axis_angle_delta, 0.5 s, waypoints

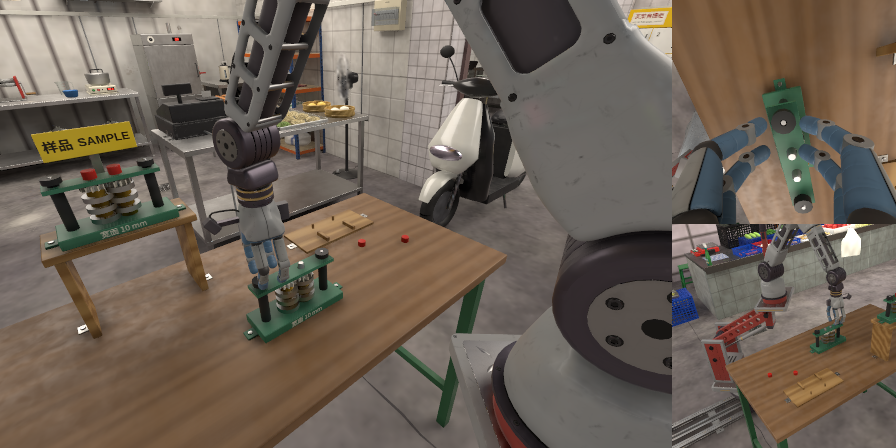R 661 -274 134, -1 0 -100, 52 -85 0, 35, tips 18 -26 146, 18 25 146, -18 25 147, -18 -25 147. Base. Camera 501 223 516, 5 -87 -49, -100 -5 -2

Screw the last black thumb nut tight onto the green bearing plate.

position: 1.5 -0.8 -0.1; rotation: 0.00 0.01 1.00 63.6; gripper: 3.5; thumb: 0.0 0.0 0.0; index: 0.0 0.0 0.0; middle: 0.0 0.0 0.0; ring: 0.0 0.0 0.0
